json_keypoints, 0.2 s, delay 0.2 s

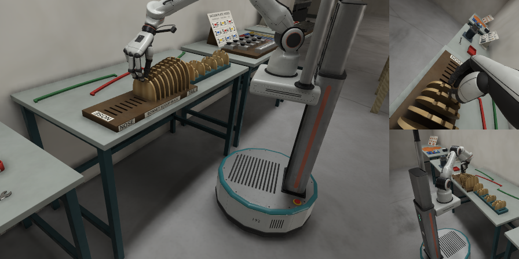R 654 403 942, -2 -3 -100, 22 97 -4, 13, tips 20 49 177, 34 83 178, 9 83 178, -14 61 80, -31 59 73. Base. Camera 26 1444 1381, 28 -81 -51, -93 -36 6
{"arm": {"points": [656.1, 406.5, 1062.3, 650.6, 386.5, 943.0, 657.8, 418.5, 941.8], "thumb": [19.9, 48.8, 177.0], "index": [33.8, 83.0, 178.3], "middle": [8.8, 82.9, 177.6], "ring": [-14.1, 60.6, 79.6], "little": [-31.4, 59.0, 72.7]}, "base": [0.0, 0.0, 0.000]}

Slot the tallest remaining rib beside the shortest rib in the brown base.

{"arm": {"points": [655.8, 406.6, 1126.9, 649.6, 383.6, 1007.7, 658.3, 421.5, 1006.3], "thumb": [20.7, 46.1, 177.0], "index": [33.8, 86.5, 178.4], "middle": [8.8, 86.4, 177.7], "ring": [-14.1, 57.9, 87.0], "little": [-30.6, 56.5, 80.8]}, "base": [-0.1, 0.0, 0.000]}
